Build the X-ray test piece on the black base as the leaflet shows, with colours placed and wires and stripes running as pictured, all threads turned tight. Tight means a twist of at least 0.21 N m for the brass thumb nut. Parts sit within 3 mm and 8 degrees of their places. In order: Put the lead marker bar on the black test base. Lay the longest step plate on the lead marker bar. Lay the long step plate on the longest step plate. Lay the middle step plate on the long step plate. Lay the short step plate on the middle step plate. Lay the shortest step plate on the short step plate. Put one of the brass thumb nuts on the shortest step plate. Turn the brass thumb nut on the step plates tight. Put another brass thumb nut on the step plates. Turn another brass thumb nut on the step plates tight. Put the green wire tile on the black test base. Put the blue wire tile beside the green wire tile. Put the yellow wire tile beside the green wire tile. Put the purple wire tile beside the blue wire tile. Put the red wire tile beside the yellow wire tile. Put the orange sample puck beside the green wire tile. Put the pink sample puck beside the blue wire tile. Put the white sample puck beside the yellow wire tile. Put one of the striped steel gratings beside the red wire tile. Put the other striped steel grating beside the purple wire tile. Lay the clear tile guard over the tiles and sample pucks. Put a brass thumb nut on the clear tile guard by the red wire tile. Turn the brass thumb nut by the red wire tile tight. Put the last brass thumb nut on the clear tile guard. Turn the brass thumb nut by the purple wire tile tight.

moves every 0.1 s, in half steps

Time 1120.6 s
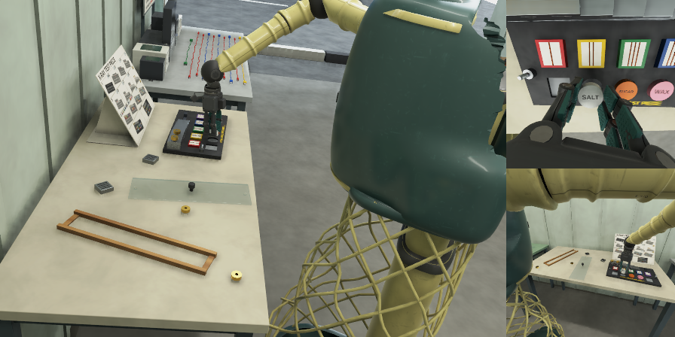C529 R486696668509600497529500596039e574569700

R506516501
R506520501
R503518501e497514499
R501514497e498514501
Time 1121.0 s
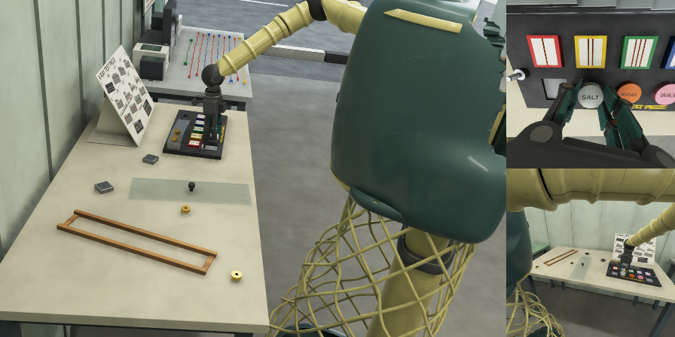C529 R487700669510599497529500596039e574571700

R499510498
R496506501
R496502501501500502500
R498502501502500503500
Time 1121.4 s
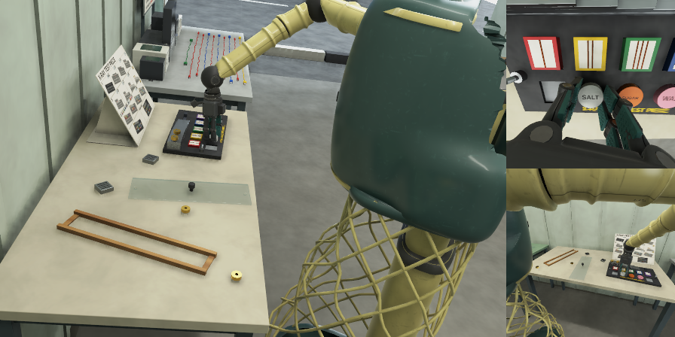C529 R486701669509600497529500596039e573572700

R500504500503500508500
R503506498503500512500
R503504498505500514500
R503502498502500511500
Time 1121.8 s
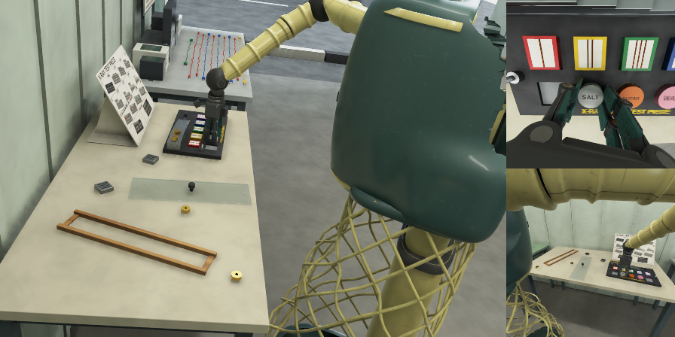C529 R487702669501600500529500596039e576571701

hold
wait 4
R500500500
hold
hold
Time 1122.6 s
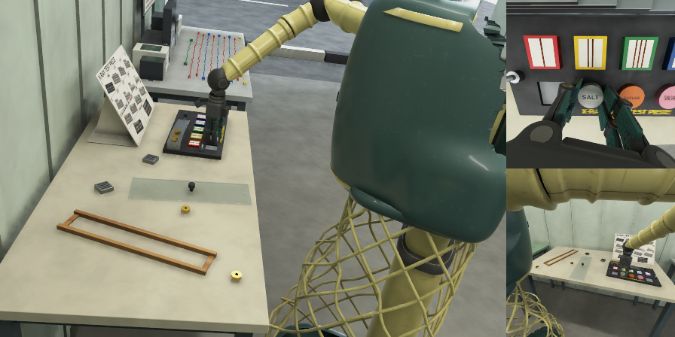C529 R487702669500600500529500596039e577571701

R500500500502500499511
hold
hold
hold
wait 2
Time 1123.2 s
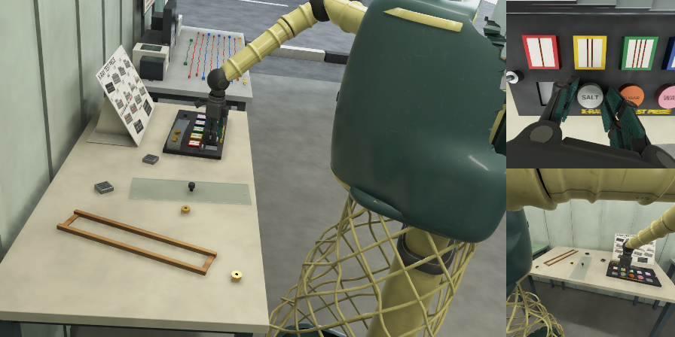C529 R487702669500600500529500596050e576571701

R500488500
R499472498
R494452492500504500500e512478504
R487440485500512500500e508474502
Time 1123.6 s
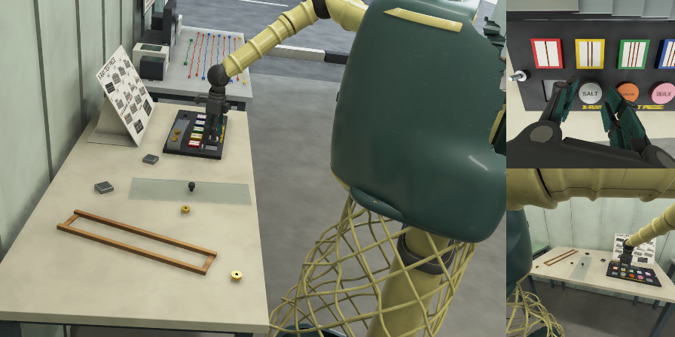C529 R486697668500600500530500595050e578568701

R472440470500524500500e491472494
R456448457500536500503e464476483
R444468444499546498500e443488474
R435486438499554498504e430494465
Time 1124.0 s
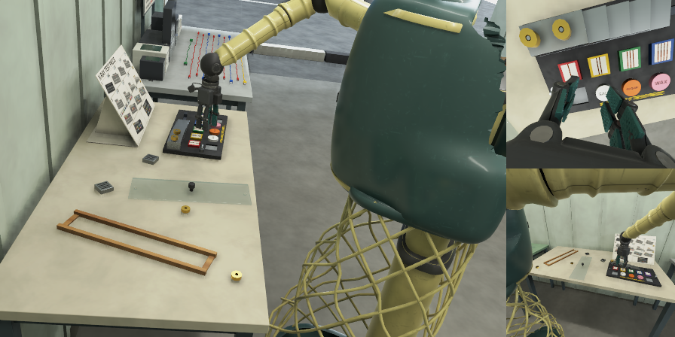C529 R478686660500600500553500585050e572563698

R434496436500556500500e428502462
R433498434501556502506e430508461
R434498436501556502500
R433500434500558500504
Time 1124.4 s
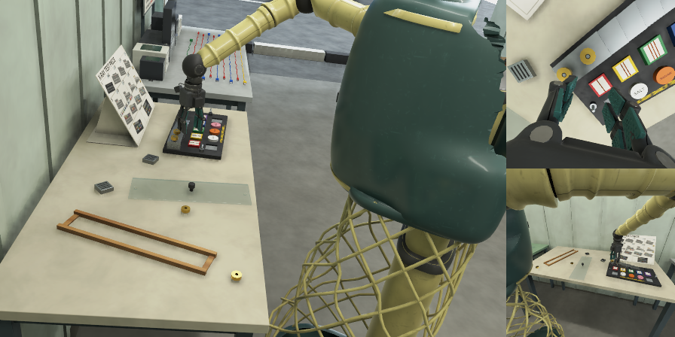C529 R464686646500600500583500555056e556564690

R432498433500558500500e429506449
R433500434501556502500e434512450
R434500436501556502500e438508448
R434500436501556502500e437506444
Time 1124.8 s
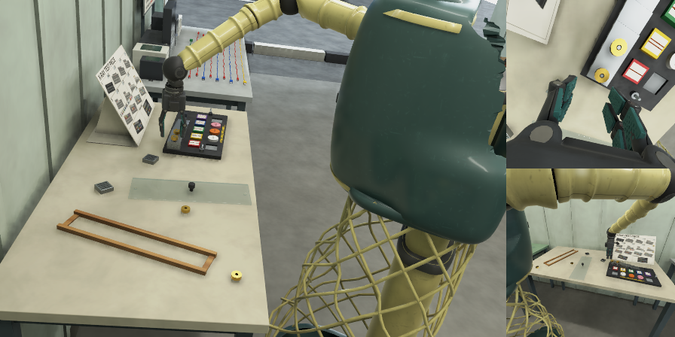C529 R449686632500600500599500515057e541566678

R437502439498554501500e444508446
R443510445498548501503e447514447
R456520457501538502500e457518455
R471528472501526502500e471524469
